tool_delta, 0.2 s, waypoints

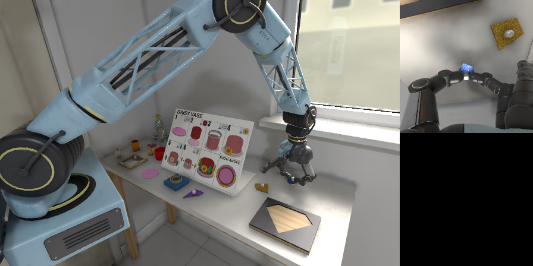R 333 525 728, 4 100 6, -63 -2 78, 10, tips 0 -18 158, 30 114 166, 0 15 160, -30 114 166. Camera 1326, -2 38 92, 100 6 0

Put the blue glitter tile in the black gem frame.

R505491484506488523497t500501500i500500500m500499500r500500500
